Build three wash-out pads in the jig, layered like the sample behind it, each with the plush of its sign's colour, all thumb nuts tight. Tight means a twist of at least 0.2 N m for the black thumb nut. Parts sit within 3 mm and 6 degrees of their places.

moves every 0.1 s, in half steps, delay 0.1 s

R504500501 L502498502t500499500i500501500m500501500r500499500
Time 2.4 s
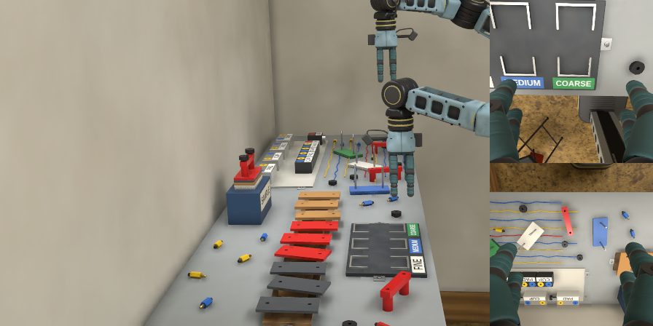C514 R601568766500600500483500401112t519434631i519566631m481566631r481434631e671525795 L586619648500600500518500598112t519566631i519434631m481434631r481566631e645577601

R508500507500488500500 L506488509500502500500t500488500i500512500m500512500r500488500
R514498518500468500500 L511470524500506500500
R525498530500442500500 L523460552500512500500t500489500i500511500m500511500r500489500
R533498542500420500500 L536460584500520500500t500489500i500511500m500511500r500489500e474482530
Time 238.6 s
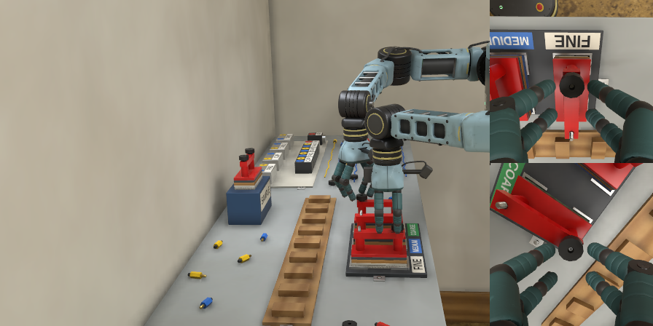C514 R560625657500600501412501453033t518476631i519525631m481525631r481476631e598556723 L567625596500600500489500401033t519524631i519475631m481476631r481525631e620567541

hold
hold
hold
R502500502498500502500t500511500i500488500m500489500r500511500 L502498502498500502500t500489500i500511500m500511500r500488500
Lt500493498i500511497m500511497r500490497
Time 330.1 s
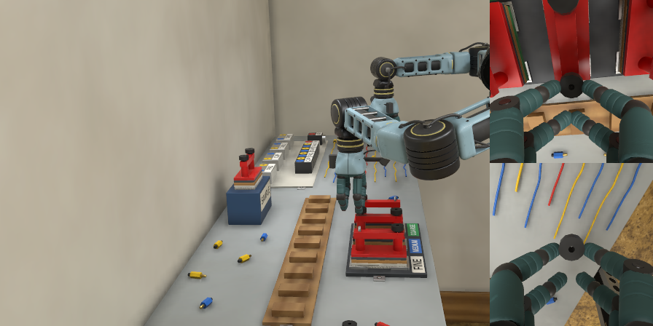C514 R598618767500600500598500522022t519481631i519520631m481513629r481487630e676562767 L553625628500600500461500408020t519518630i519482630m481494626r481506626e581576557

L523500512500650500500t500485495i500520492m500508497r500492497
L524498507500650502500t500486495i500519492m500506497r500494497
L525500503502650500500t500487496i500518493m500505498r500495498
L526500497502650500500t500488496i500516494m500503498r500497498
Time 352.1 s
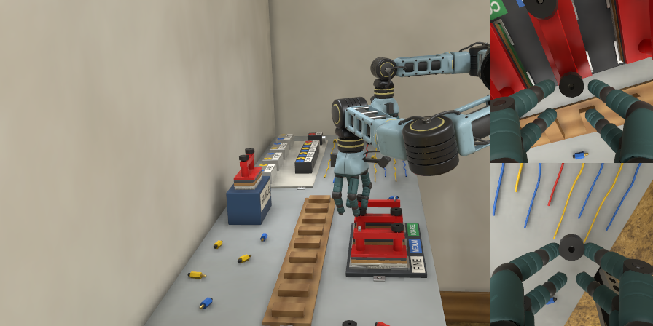C514 R599618767500600500598500522022t519481631i519520631m481513629r481487630e676562767 L553625628500600500459500409034t519525631i519475631m481475631r481524631e581575557

hold
hold
hold
hold
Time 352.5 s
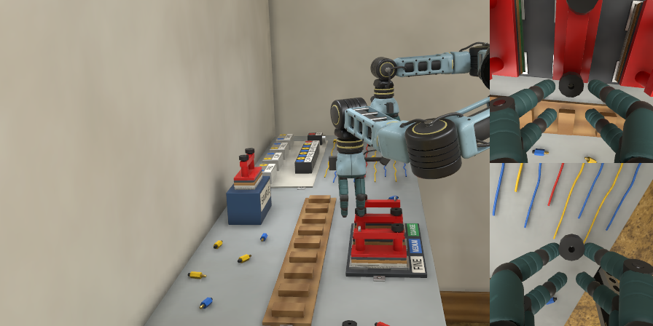C514 R599618767500600500598500522022t519481631i519520631m481513629r481487630e676562767 L553625627500600500490500400034t519525631i519475631m481475631r481524631e581576556

L502500498500500502500t500488500i500512500m500512500r500489500
Lt500493498i500511497m500510497r500490497
Lt500496500i500504500m500504500r500496500
L504500499m500504500r500496500
Lt500501500
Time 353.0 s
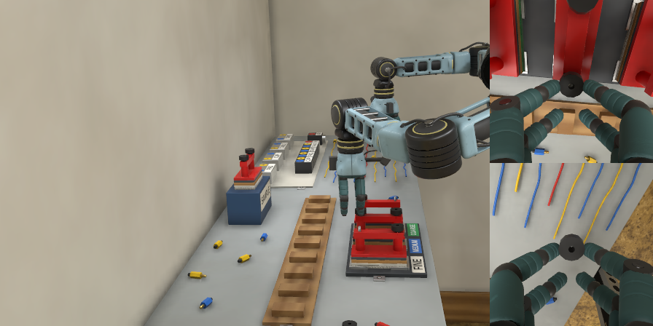C514 R599618767500600500598500522022t519481631i519520631m481513629r481487630e676562767 L553625627499600500490500400022t519519631i519481631m481484630r481516630e581576556

hold
Lt500495498i500508497m500505498r500495498
L502500500500508500500t500483494i500524490m500520490r500480490
L503500505500544500500t500474488i500537479m500533479r500467479
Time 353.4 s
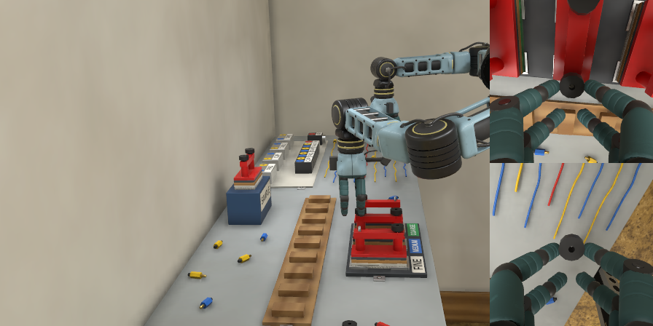C514 R599618767500600500598500522022t519481631i519520631m481513629r481487630e676562767 L553625627499600500490500400023t519520631i519481631m481486631r481514630e581576556

L506500511500588500500t500472486i500540475m500533477r500467477
L510500516500620500500t499472485i500540474m500527480r500473480
L513500516500632500500r500473481
L517498513500634500500
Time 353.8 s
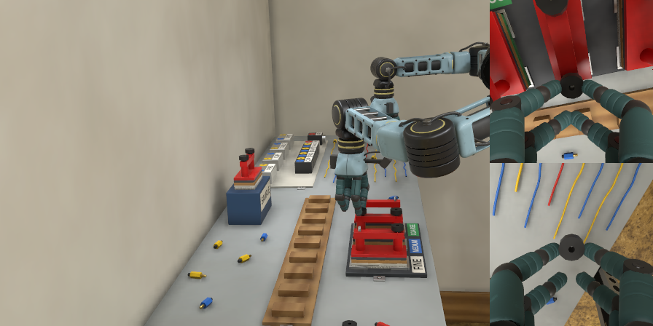C514 R599618767500600500598500522022t519481631i519520631m481513629r481487630e676562767 L553626629500600500451500413018t519517630i519483630m481495626r481505626e581576557

L520498510500634500500t500473486
L522498508500634500500
L523498503500636500500
L524498497500636500500
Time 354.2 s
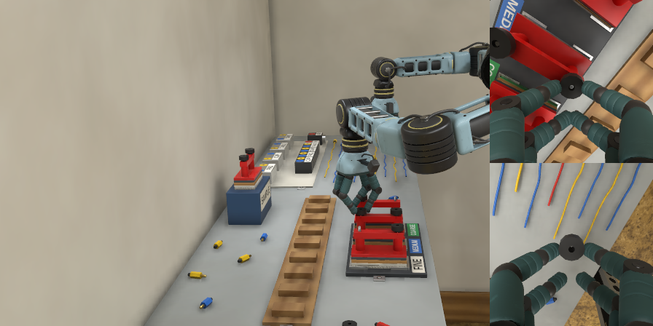C514 R599618767500600500598500522022t519481631i519520631m481513629r481487630e676562767 L556626631500600500403500474018t518517630i519483630m481495626r481505626e580574558

L523500493500636500500e500484490
L520498490500634502500
L519498486500634502500
L517498482500634500500
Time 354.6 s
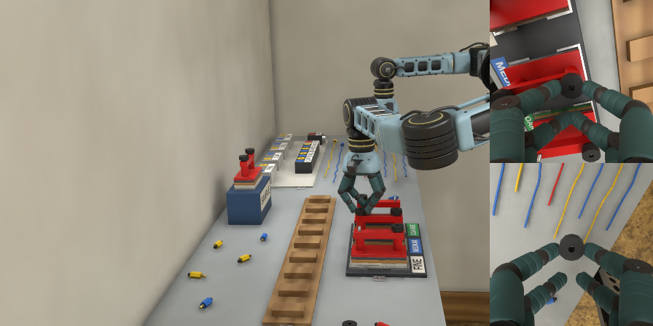C514 R599618767500600500598500522022t519481631i519520631m481513629r481487630e676562767 L560626630500600500415500552018t519517630i519483630m481495626r481505626e580572556

L512498481500634500500
L508498478500636500500
L504498479500636500500
L499498478500636500500
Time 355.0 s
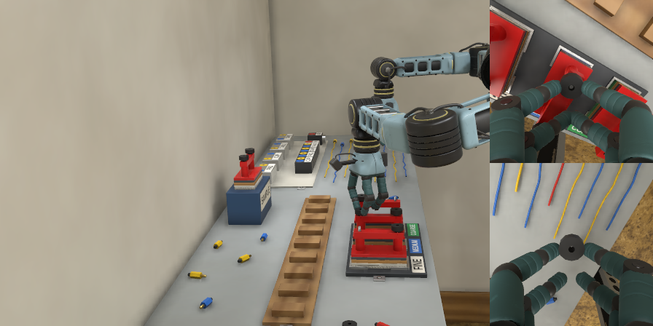C514 R599618767500600500598500522022t519481631i519520631m481513629r481487630e676562767 L562626628500600500478500598018t519517630i519483630m481495626r481505626e581570553

L495498478500634500500
L492498479500634502500
L490498482500632502500
L489498486500614500500e502484491
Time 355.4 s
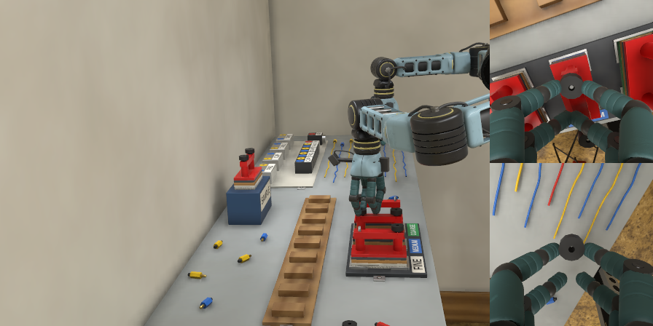C514 R599618767500600500598500522022t519481631i519520631m481513629r481487630e676562767 L561626624500600500556500583018t519517630i519483630m481495626r481505626e583569550

L490498490500590500500e500486498
L495498495500554500500e500490498
hold
hold
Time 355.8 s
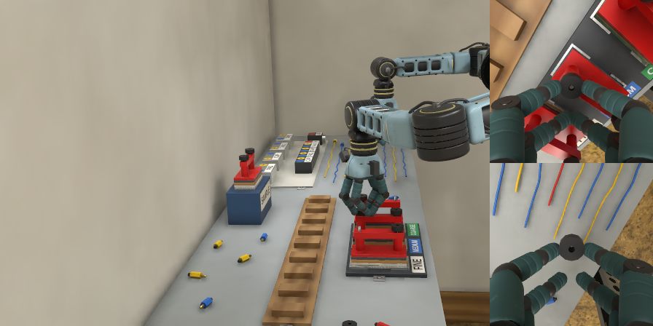C514 R599618767500600500598500522022t519481631i519520631m481513629r481487630e676562767 L559626622500600500592500539018t519517630i519483630m481495626r481505626e583567549

L502498500500502500500
hold
hold
L493498497500550500500
L487498497500598500500
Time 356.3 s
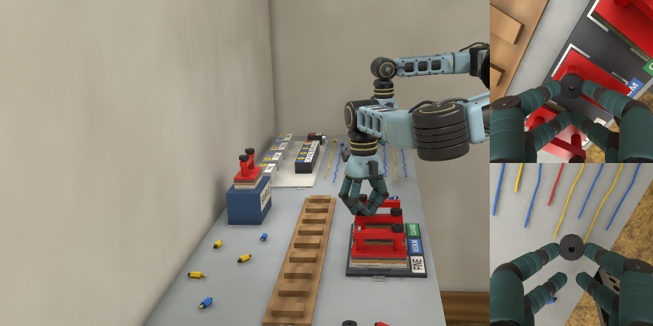C514 R599618767500600500598500522022t519481631i519520631m481513629r481487630e676562767 L559626622500600500593500536018t519517630i519483630m481495626r481505626e583567549

L479498498500636500500
L480498502500640500500
L483498506500622500500
L489498506500594500500
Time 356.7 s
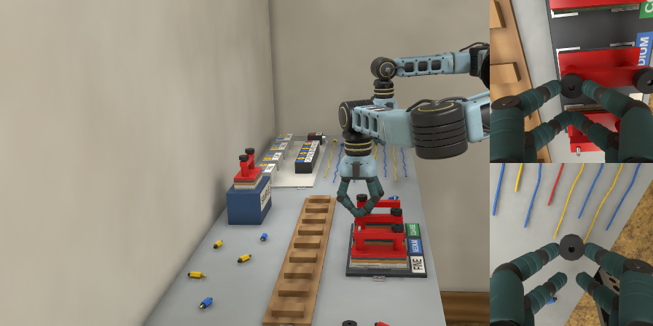C514 R599618767500600500598500522022t519481631i519520631m481513629r481487630e676562767 L556626622500600500593500463018t519517630i519483630m481495626r481505626e582566550

L495498503500556500500
L498498500502528500500
hold
hold
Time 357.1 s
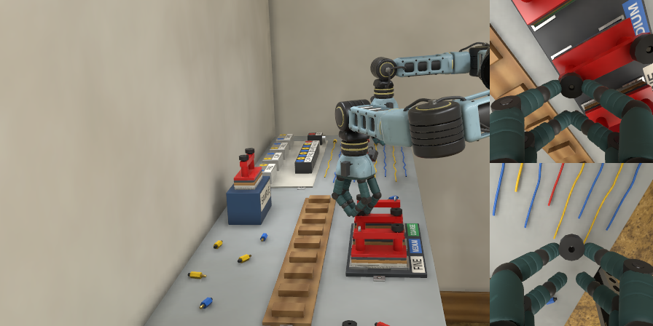C514 R599618767500600500598500522022t519481631i519520631m481513629r481487630e676562767 L554626623500600500576500435018t520517630i519483630m481495626r481505626e582566551

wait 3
L502498500
L502496500
hold
hold
Lt499486495i500523490m500515492r500485492
Lt500499500i500499500m500501500r500500499
L502496500t500502500i500498500m500498500r500502500
Lt500504500i500496500m500496500r500504500
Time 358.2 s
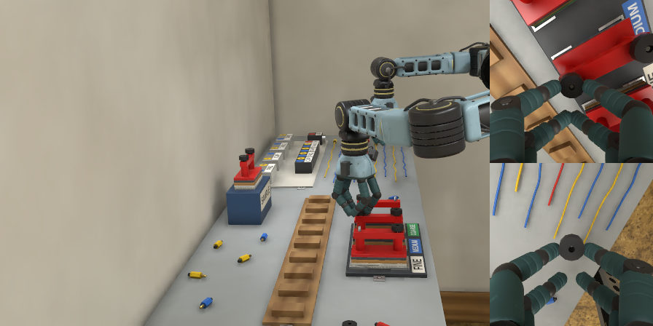C514 R599618767500600500598500522022t519481631i519520631m481513629r481487630e676562767 L554625623500600500576500435021t520519630i519482631m481494627r481506627e582566551

Lt500506500i500495500m500489502r500511502
Lt499507500i500494500m500487503r500513503
Lt499504500i500496500m500487503r500513503
Lt499500500i500498500m500490502r500509502
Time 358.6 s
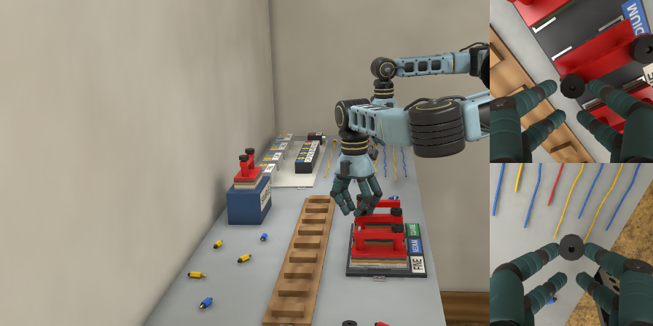C514 R599618767500600500598500522022t519481631i519520631m481513629r481487630e676562767 L554625623500600500575500434033t519526630i519476631m481484629r481516629e582566551

Lr500506501
Lm500496501r500504501
L502498498
Lt500500501
hold
L502498498
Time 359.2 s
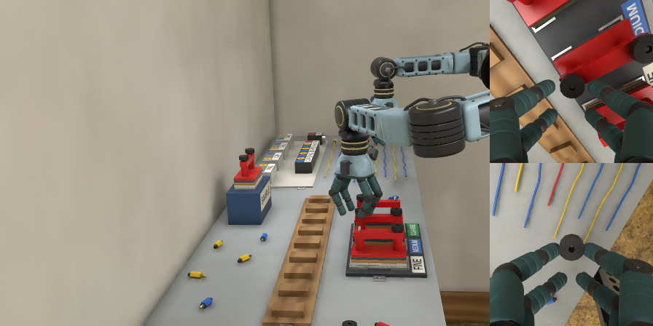C514 R599618767500600500598500522022t519481631i519520631m481513629r481487630e676562767 L554625623500600500575500434033t519525631i519475631m481476631r481524631e582566551

L505498497500474500500
L513498493500430500500
L518498490500388500500
L523500491500366500500
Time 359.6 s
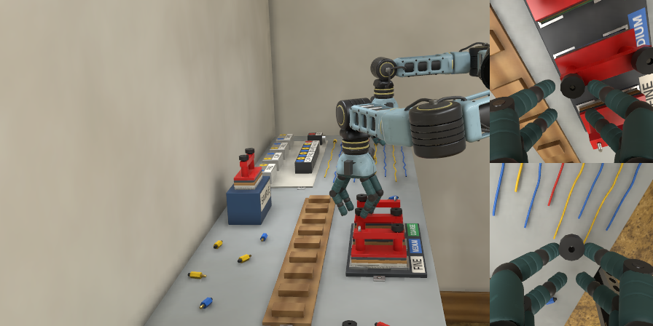C514 R599618767500600500598500522022t519481631i519520631m481513629r481487630e676562767 L555625623500600500588500453033t519525631i519475631m481476631r481524631e582566551

L523500495500360500500
L523500501500358500500e502502498
L522498506500358500500e498500502
L520500510500358500500
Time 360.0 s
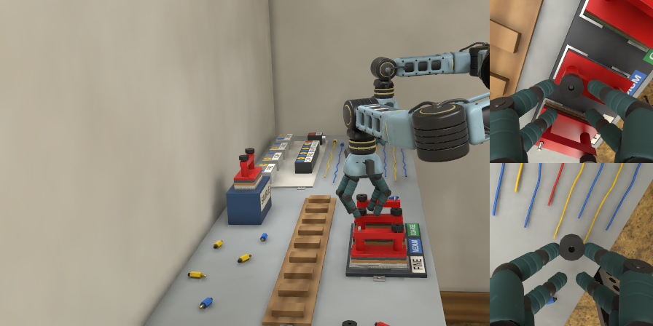C514 R599618767500600500598500522022t519481631i519520631m481513629r481487630e676562767 L559625622500600500594500534033t519525631i519475631m481476631r481524631e583567549

L516498509500382500500
L511500506500428500500
hold
L504500499
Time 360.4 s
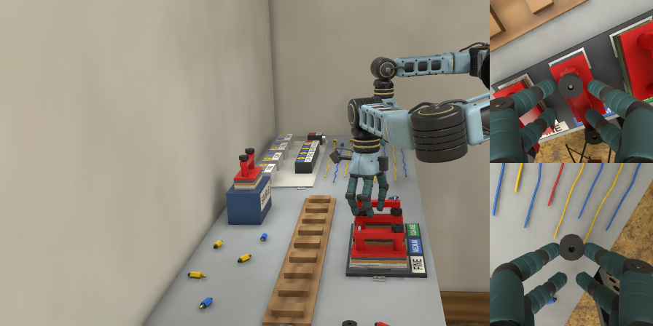C514 R599618767500600500598500522022t519481631i519520631m481513629r481487630e676562767 L561625624500600500556500583033t519525631i519475631m481476631r481524631e582568550

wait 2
L502500498502500500500t500488499i500512500m500511500r500489500
L501500496t500492498i500510498m500510498r500490498
Lt500496500i500504500m500504500r500497500
L501500496i500499500m500505500r500496500
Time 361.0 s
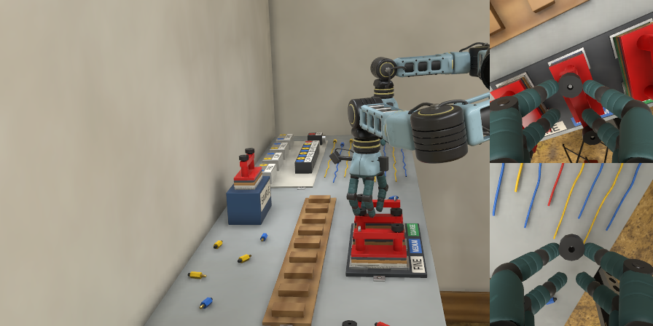C514 R599618767500600500598500522022t519481631i519520631m481513629r481487630e676562767 L562625624500600500556500583022t519518631i519480631m481482631r481518631e583568550

hold
L502502498
Lt500494498i500509498m500507498r500493498
L501502496500504500500t500483493i500526489m500522489r500478489
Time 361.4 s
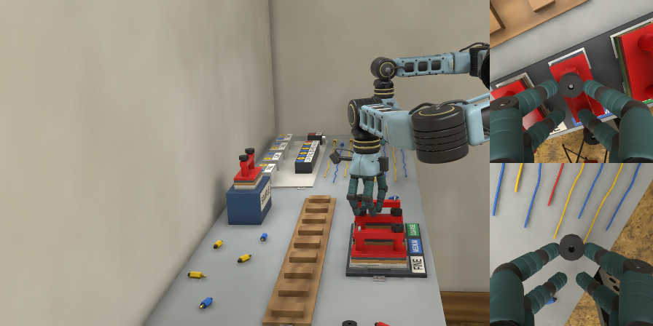C514 R599618767500600500598500522022t519481631i519520631m481513629r481487630e676562767 L561625624500600501556500583024t519519631i519479631m481486631r481515631e583568550

L498502492500530500500t500474486i500539477m500534477r500466478
L496500489500560500500t500472485i500540474m500531476r500468477
L491500488500576502500t500472485i500540474m500528479
L492500489500574502500r500472480
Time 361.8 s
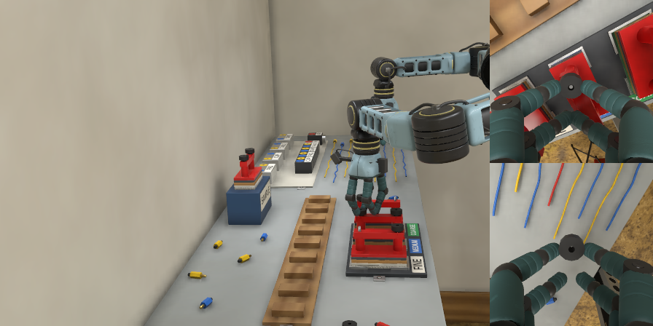C514 R599618767500600500598500522022t519481631i519520631m481513629r481487630e676562767 L561625623500600500567500574019t519517630i519482631m481496627r481505627e583568550

L494500491500550500500
L497500495500526500500
hold
hold
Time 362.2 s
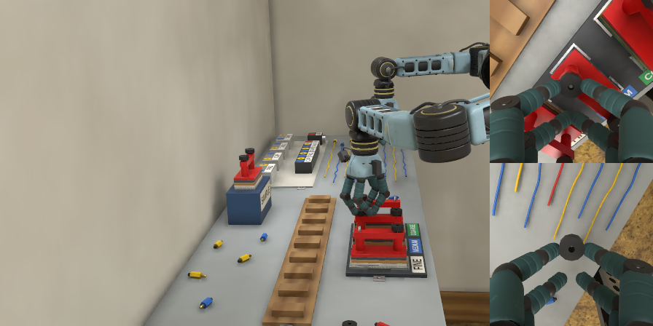C514 R599618767500600500598500522022t519481631i519520631m481513629r481487630e676562767 L560625622500600500588500548019t520517630i519482631m481496627r481505627e583568549

hold
Lt499485494i500523490m500515491r500485491
Lt500501500i500501500m500499500r500499500
Lt500502500i500498500m500498500r500502500
Lt500504500i500496500m500496500r500504500
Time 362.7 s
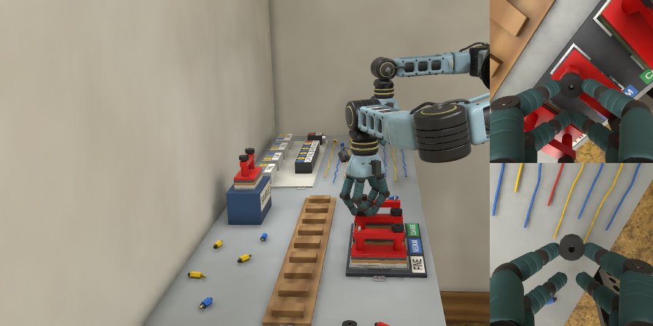C514 R599618767500600500598500522022t519481631i519520631m481513629r481487630e675562767 L560625622500600500588500548021t521519630i519481631m481494627r481506627e583568549

Lt499506500i500493500m500488501r500512501
Lt499507501i500492500m500486503r500514503
Lt498506501i500496500m500486503r500513503
Lt499501500i500499500m500490502r500509502
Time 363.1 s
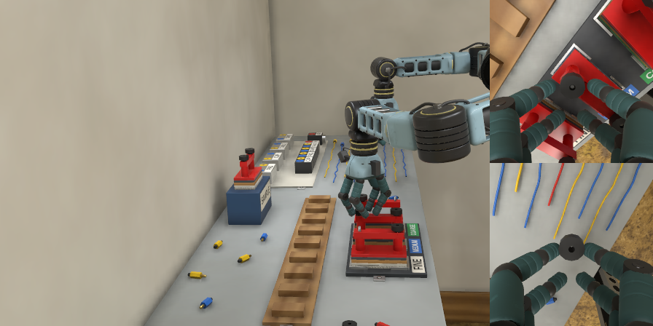C514 R599618767500600500598500522022t519481631i519520631m481513629r481487630e676562767 L560626622500600500588500547035t520525631i519475631m481483629r481517629e583568549

Lt499499500m500494501r500506501
Lr500504501
Lm500498501
L502498498
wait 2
L502484498
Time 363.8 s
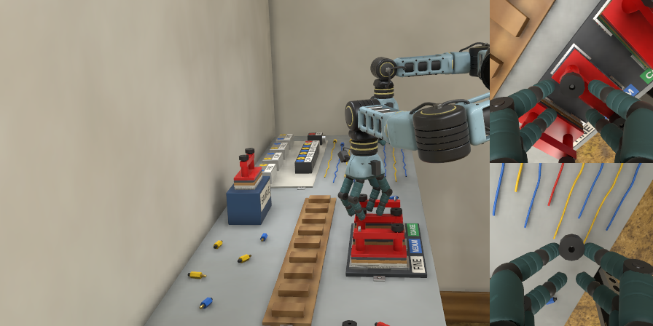C514 R599618767500600500598500522022t519481631i519520631m481513629r481487630e676562767 L560625622500600500588500547035t519525631i519475631m481475631r481525631e583568549

L501460496500498500500
L496438482500482500500
L489432455500456500500
L481444428500428500500
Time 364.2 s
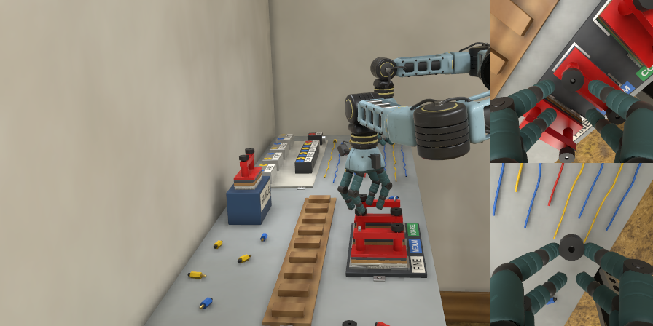C514 R599618767500600500598500522022t519481631i519520631m481513629r481487630e676562767 L560620621500600500587500549035t519525631i519475631m481475631r481525631e583566548

L477468409500408500500
L475488401500398498500
L475498399500394498500
L473500399500394500500e547490451
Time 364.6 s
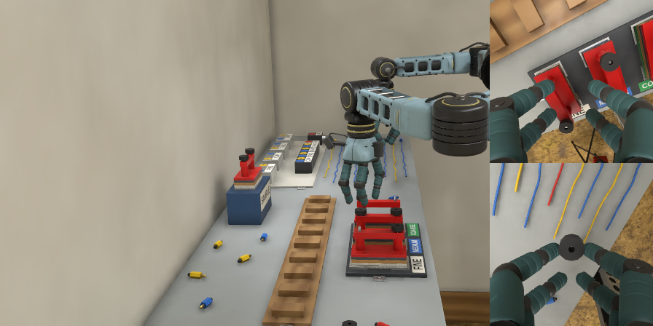C514 R599618767500600500598500522022t519481631i519520631m481513629r481487630e676562767 L556613608500600501553499585035t519525631i519475631m481475631r481525631e590563539

L473500399500394500500e548488455
L473500399500394500500
L473498399500394500500
L475500401498394500500
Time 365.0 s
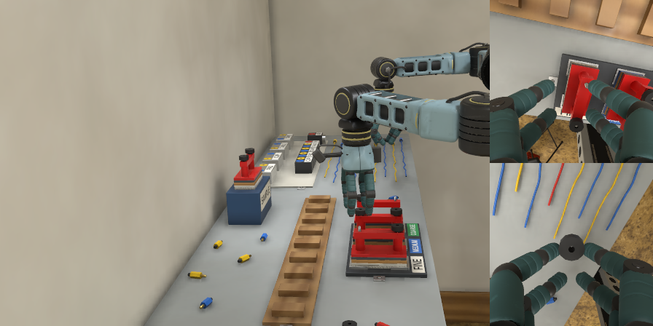C514 R599618767500600500598500522022t519481631i519520631m481513629r481487630e676562767 L550613591500600501492499600035t519525631i519475631m481475631r481525631e599562530

L473500401498394498500
L473500401498396498500
L473500399500396498500
L473500399498396500500
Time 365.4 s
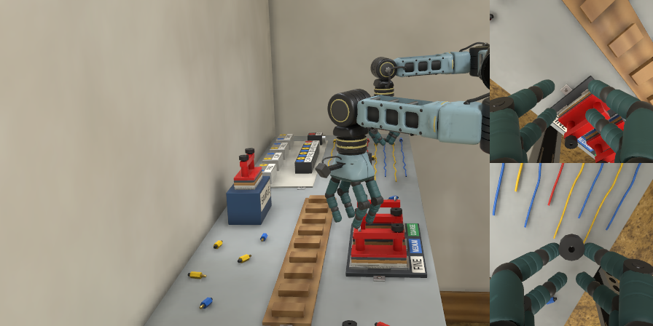C514 R599618767500600500598500522022t519481631i519520631m481513629r481487630e676562767 L546613574500600501434499575035t519525631i519475631m481475631r481525631e605561525

L475500399498394500500
L475502401498394500500
L473504401500394500500
L473514401498394500500
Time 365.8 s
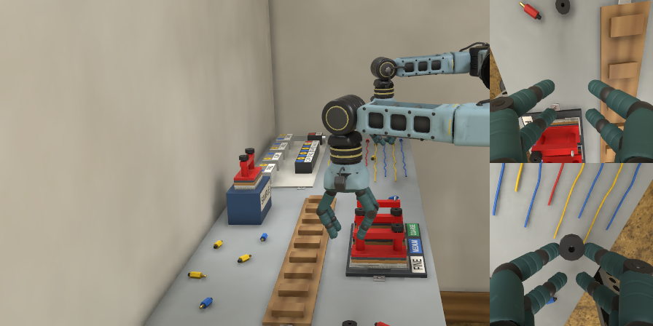C514 R599618767500600500598500522022t519481631i519520631m481513629r481487630e676562767 L541613556500600501402500521035t519525631i519475631m481475631r481525631e610561523

L473528401498396500500
L477554411498404500500
L480580424498418500500
L487594446498442500500
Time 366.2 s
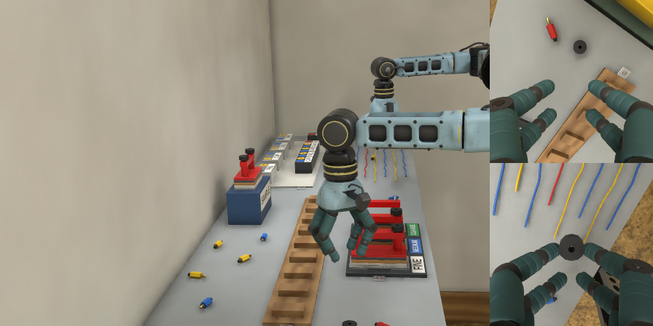C514 R599618767500600500598500522022t519481631i519520631m481513629r481487630e676562767 L536618539500600501408501460035t519525631i519475631m481475631r481525631e610562523

L491588469498466500500e488514509
L498566488e491508506
L502534498500496502500
L502512502
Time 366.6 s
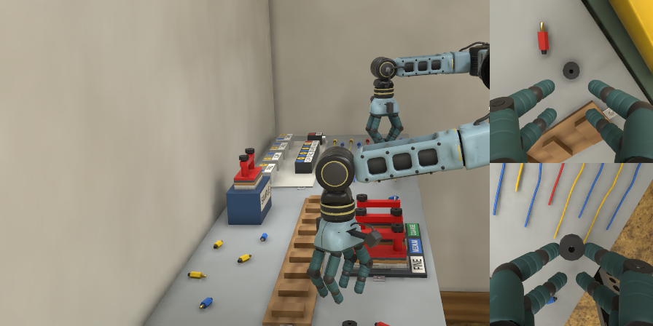C514 R599618767500600500598500522022t519481631i519520631m481513629r481487630e676562767 L533633532501600501423501437035t519525631i519475631m481475631r481525631e608564524

hold
hold
hold
hold
hold
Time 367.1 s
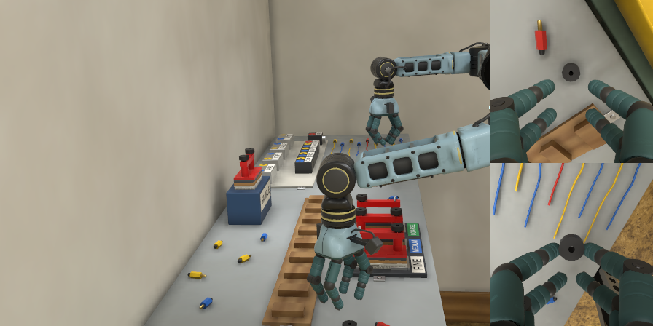C514 R599618767500600500598500522022t519481631i519520631m481513629r481487630e676562767 L533635532500600501423501437035t519525631i519475631m481475631r481525631e608564524

L502500502
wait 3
L502518500498500500500
L502536502
L502554502
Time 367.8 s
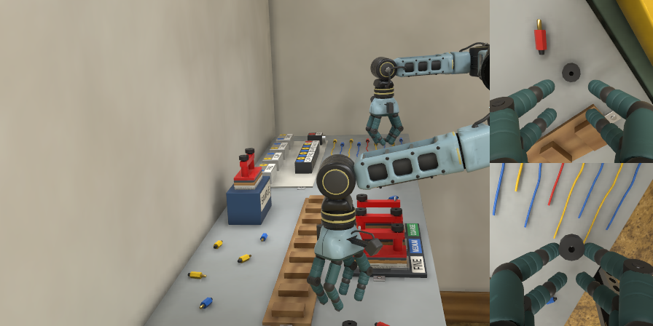C514 R599618767500600500598500522022t519481631i519520631m481513629r481487630e676562767 L533636532500600500423500437035t519525631i519475631m481475631r481525631e608565524

L502558502
L502550500
L502536500
L502520500
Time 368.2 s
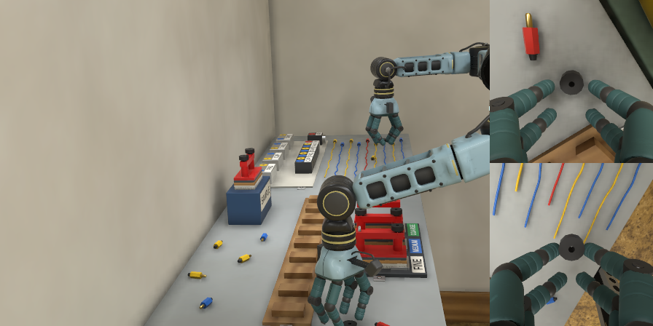C514 R599618767500600500598500522022t519481631i519520631m481513629r481487630e676562767 L533646533500600500423500437035t519525631i519475631m481475631r481525631e606567525

hold
hold
hold
R497492478500480500500 Lt500495500i500505500m500505500r500495500
R493486455500456500500
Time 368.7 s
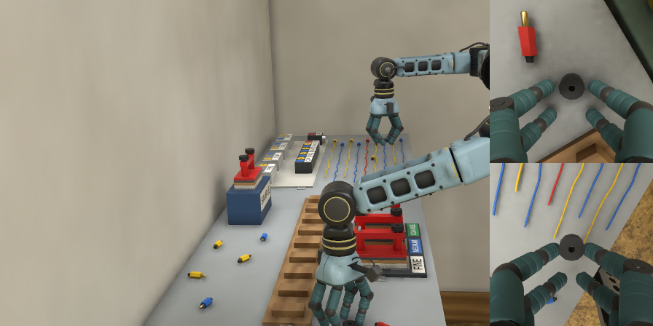C514 R599618767500600500598500522022t519481631i519520631m481513629r481487630e676562767 L534647533500600500423500437035t519525631i519475631m481475631r481525631e606568526

R486484425500428500500 Lt500495500i500505500m500505500
R485488407500410500500 Lt500495500i500505500m500505500r500495500
R482494395500398500500t500505499i500491497m500499499r500501499 Lt500495499i500508498m500508498r500492498
R481496392500394500500i500490497m500497499r500503499 Lt500484494i500524490m500524490r500476490
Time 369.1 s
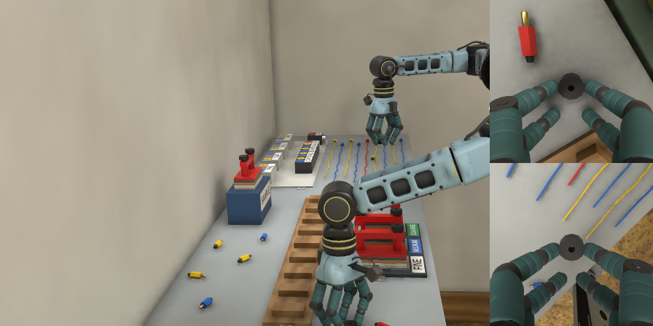C514 R597616756500600501584500554022t519481631i519520631m481513629r481487630e672561768 L534647533500600500423500437025t519520631i519479631m481480631r481520631e606568526

R481500392500394498500t500506498i500488496r500504498 Lt500476487i500537478m500535479r500465479
R481500392500394498500t500507498i500488496m500496499r500504499 L502496502t500477489i500534481m500529483r500472483
R481500392498394500500e427472495 L504478511500496500500t500480491i500531484m500517490r500483490
R481498392498392500500r500501500 L507456525500490500500t500483493i500529486m500514493r500486493
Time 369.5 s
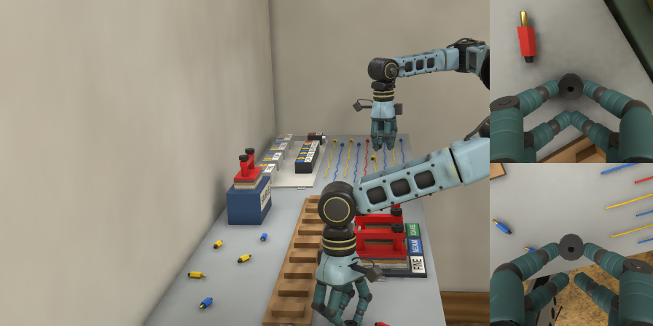C514 R593615738500600502536498593021t519482631i519519631m481510629r481490628e663557769 L533647533500600500423500437019t519517629i519482630m481495626r481505626e606568526

R481498392498392500500t500506498i500490497m500501500r500499500 L511442555500476500500t500484494i500527488m500513494r500488494
R481500392498394498500t500505499i500492498m500503501r500497501 L517438580500464500500t500485495i500526489m500512495r500489495
R479500392498394498500t500504499i500494498m500505501r500495501 L519442600500456500500t500486495i500524489m500510495r500490495
R480500394498394498500t500503499e403472465 L521448610500452500500t500487496i500522491m500508496r500492496
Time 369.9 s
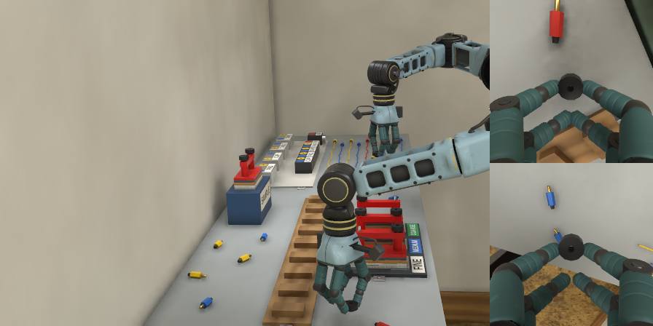C514 R589615719500600502472498596021t519482631i519519631m481510628r481491628e648552767 L535639540500600500431499428019t519517630i519481631m481495627r481506626e608566524

R480500394498394500500m500503501r500497501e403476457 L522452614502450500500t500488496i500519492m500506497r500494497
R481500392498394500500t500505498i500491497m500499500r500501500e406478452 L524454615502448500500t500490497i500517493m500504498r500496498
R483500391498394500500t500509497i500487496m500494498r500506498e406484442 L525454617502448500500t500491497i500515494m500502499r500498499
R481500392498392500500t500512496i500483494m500489496r500511496e409488435 L525454617502448498500t500492498i500514496m500501500r500499500
